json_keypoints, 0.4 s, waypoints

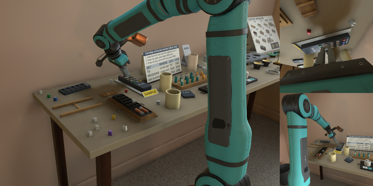R 666 151 79, 24 -48 -84, 93 35 8, 10. Camera -440 479 470, 86 -31 -39, -33 -94 3
{"arm": {"points": [636.4, 208.6, 180.2, 651.7, 146.2, 77.7, 679.8, 156.6, 80.0]}}

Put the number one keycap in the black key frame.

{"arm": {"points": [519.2, 261.5, 180.5, 533.0, 199.2, 77.9, 559.6, 208.3, 79.8]}}
